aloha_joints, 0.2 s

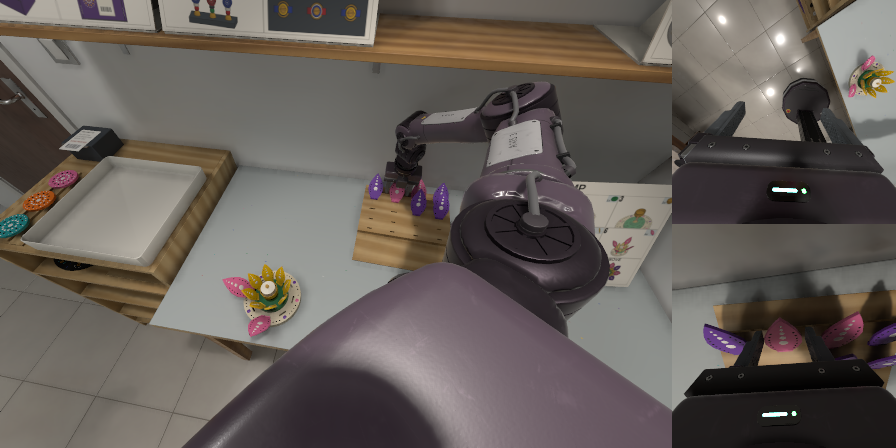R joints 79 75 -119 61 -46 8 139, 404 -659 48, 9 -14 -98, -83 -55 0, 59. L joints -19 137 35 112 -76 42 140, 428 277 422, 0 0 -100, 0 -100 0, 110. Torso joints 814. Base. Head -45 54. Camera 107 -54 716, 42 -42 -81, -71 -71 0
[-0.337, 2.391, 0.605, 1.961, -1.329, 0.739, 2.448, 1.00, 1.377, 1.317, -2.072, 1.071, -0.807, 0.132, 2.433, 0.54, 0.814, 0.000, 0.000, 0.000, -0.786, 0.934]

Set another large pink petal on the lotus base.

[-0.338, 2.393, 0.605, 1.959, -1.328, 0.740, 2.448, 1.00, 1.377, 1.315, -2.070, 1.069, -0.810, 0.132, 2.437, 0.54, 0.814, 0.000, 0.000, 0.000, -0.785, 0.934]
